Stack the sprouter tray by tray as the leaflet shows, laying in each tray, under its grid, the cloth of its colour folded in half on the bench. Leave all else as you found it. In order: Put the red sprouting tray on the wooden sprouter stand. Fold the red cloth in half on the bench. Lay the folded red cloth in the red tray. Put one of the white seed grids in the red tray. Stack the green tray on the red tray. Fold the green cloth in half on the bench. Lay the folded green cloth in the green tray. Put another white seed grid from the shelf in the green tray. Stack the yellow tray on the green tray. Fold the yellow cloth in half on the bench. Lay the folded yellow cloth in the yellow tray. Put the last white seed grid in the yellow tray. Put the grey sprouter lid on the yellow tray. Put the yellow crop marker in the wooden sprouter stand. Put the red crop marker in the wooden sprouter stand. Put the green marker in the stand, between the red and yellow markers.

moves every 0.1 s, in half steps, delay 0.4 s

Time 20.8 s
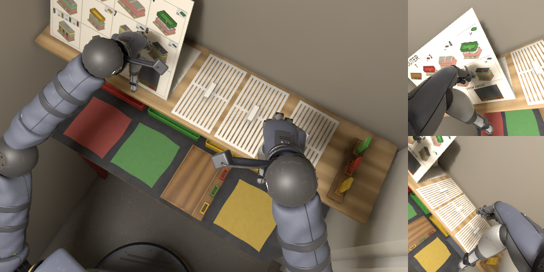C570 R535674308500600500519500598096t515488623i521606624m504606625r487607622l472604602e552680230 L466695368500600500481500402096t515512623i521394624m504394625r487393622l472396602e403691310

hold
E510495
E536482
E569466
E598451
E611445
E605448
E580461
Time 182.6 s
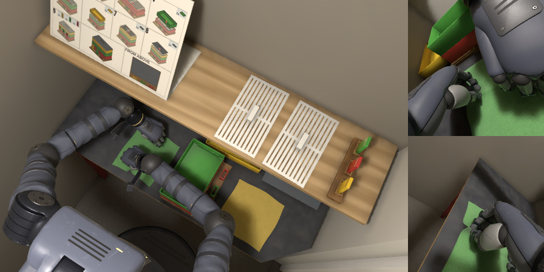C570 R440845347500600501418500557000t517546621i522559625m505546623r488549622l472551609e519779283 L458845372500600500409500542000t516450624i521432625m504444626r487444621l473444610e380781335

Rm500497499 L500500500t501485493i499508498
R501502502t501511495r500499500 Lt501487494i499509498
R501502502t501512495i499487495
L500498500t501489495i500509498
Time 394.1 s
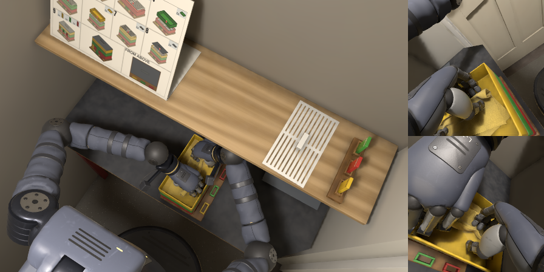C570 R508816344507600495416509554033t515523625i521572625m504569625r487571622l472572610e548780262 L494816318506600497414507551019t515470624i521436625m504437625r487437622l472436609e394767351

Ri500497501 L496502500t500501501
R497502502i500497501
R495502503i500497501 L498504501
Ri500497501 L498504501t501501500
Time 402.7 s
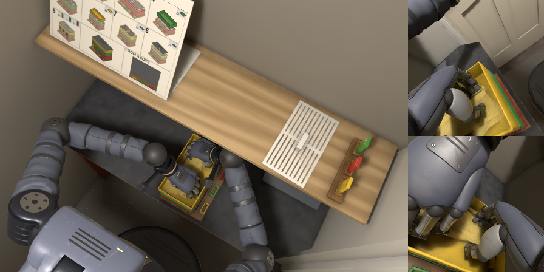C570 R503816345500600501416499554049t515515624i521579626m504578625r487579622l472581609e547783260 L491816318502600499414502551028t515475624i521432625m504431625r487436621l472435609e393766351

R504486500501500502500 L498484504499500498500
R506474499504500507500 L491472508
R505468497506500510500 L484464509t500505500i500495500m500496500r500492500l500490500
R506470494508500514500 L479462512501500497500
R507472496509500516500 L476466514r500492500
R509478495510500517500 L472468516499498498500r500496500
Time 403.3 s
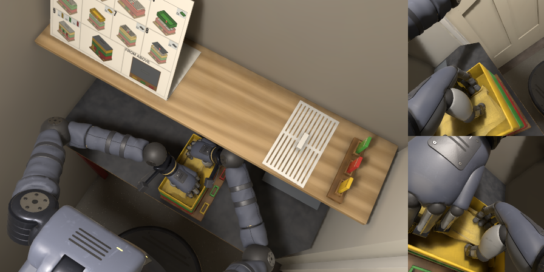C570 R504815345499600501416499554049t515515624i521579625m504578625r487579622l472581609e547783259 L490815318502600499414502551028t515474624i521432625m504431625r487436621l472435609e393765351

R509480495510500517500 L472470519498496501500
R510482494509500516500 L472472519500494500500r500499500
R510484494508500514500 L472474519500494500500
R510488494509500511500 L474482515
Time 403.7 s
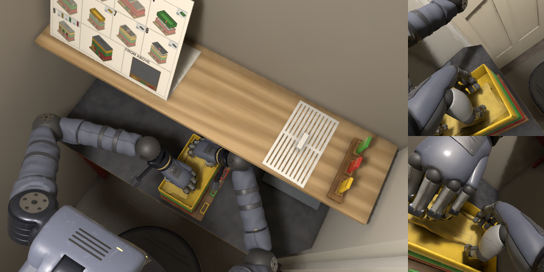C570 R505809344491599506416489554049t515515624i521579625m504578625r487579622l472581609e549783256 L487808320503600499414504551036t515478624i521428625m504428625r487430622l472426609e388761353

R507494496507500508500 L481488511
R503498498 L491494505500498500500
hold
L500500500
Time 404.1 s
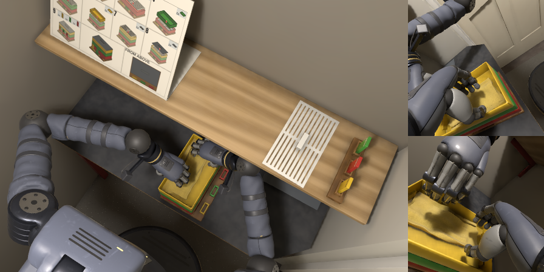C570 R507805343478597514419474552049t515515624i521579625m504578625r487579622l472581609e550784252 L480801325504600499412504547037t515479624i521427625m504427625r487427622l472425609e380757353

hold
R500500496t500504500i500496500m500496500r500496500l500497500 L499500503
R496496481500502500500t500505500m500495500r500495500l500496500 L490500519499498498500
R491490464i500495500m500495500r500495500l500496500 L482500541497492495500
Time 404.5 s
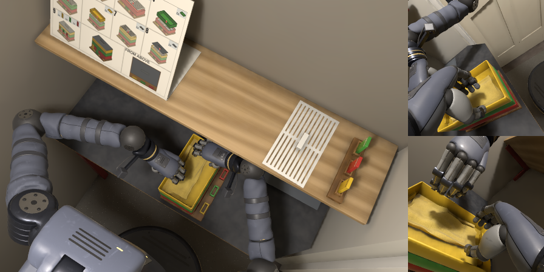C570 R507804343475595516420470551049t515515624i521579625m504578625r487579622l472581609e550785250 L478800326504600499412504546037t515479624i521427625m504427625r487427622l472425609e377755352

R484482445498504501500t500504500i500496500m500496500r500496500l500496500 L474502563494488490500
R481478435497506499500t500504500i500496500m500497500l500496500 L471504582492484486500
R481474435495506496500i500499500m500499500 L476506595494480485500
R480472442492504493500i500499500m500499500 L484510597495478484500
R483470450491504492500t500503500i500499500m500499500 L493516596497476483500
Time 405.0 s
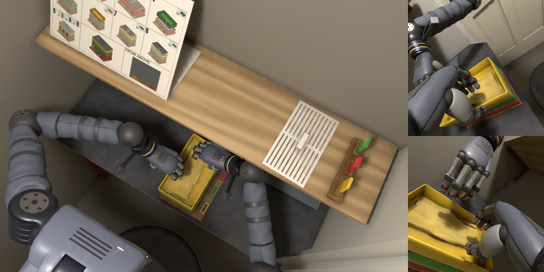C570 R507803339475595517420470552041t515519624i521575625m504574625r487574622l472578609e551786246 L476800330506600498410506544037t515479624i521427625m504427625r487427622l472425609e374754352

R484470456491504492500t499500500 L495520595497476483500
R483470463489502493500t500504499m500499500 L499524593497476483500e499512494
R485470470489502493500t500499500m500501500 L503526589498478485500
R489474481492502493500m500501500 L505526573497482488500
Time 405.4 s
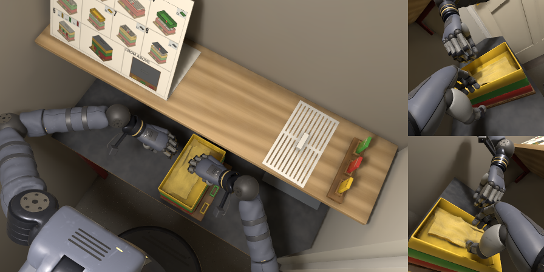C570 R503797325478596515422474556034t515522624i521572625m504571625r487572622l472574609e554785237 L471801349517598494407518531037t515479624i521427625m504427625r487427622l472425609e364752347

R494482490495502496500 L507520552498488492500
R497490495 L505510525500494496500
R498496497 L501502506
hold
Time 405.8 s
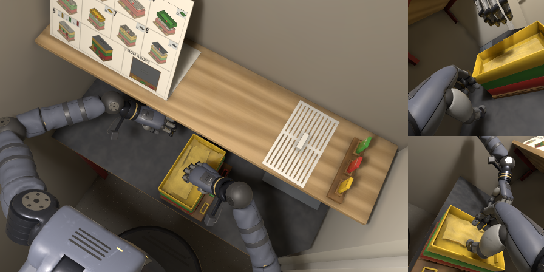C570 R499791317484598508422483560031t515525624i521571625m504570625r487572622l472574609e557783237 L472806369530595496406530514037t515479624i521427625m504427625r487427622l472425609e364755346

hold
hold
R500498500
R500490500e498492501 Le503492501
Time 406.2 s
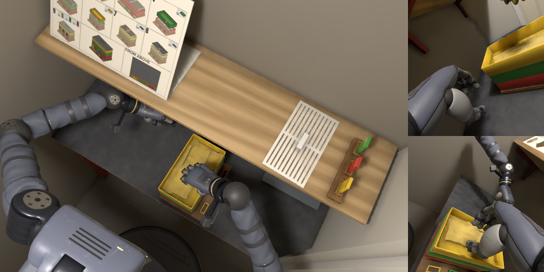C570 R499788315486599506422486561033t515523624i521571625m504571625r487572622l472574609e558782239 L473808376534594497406534508037t515479624i521427625m504427625r487427622l472425609e366758345

R500484500e498484501 L500500500e503488498
R500478500e497476499 Le505486497
R502474499e500472500 Le507486496
R502468499e500468500 L500502500e509484495
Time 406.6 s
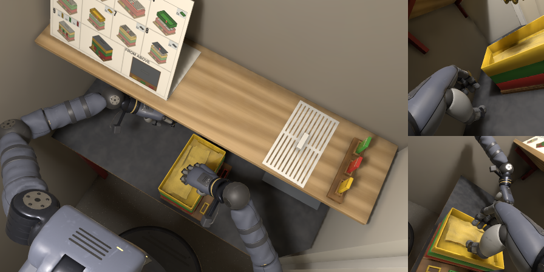C570 R499788315486599506422486561033t515523624i521571625m504571625r487572622l472574609e558782239 L473808376534594497406534508037t515479624i521427625m504427625r487427622l472425609e366758345

R500464500e498464501 Le509484492
R499462498e498460501 Le509480492
R499460498e501458502 Le510480494
R500458500e501460502 Le512482493
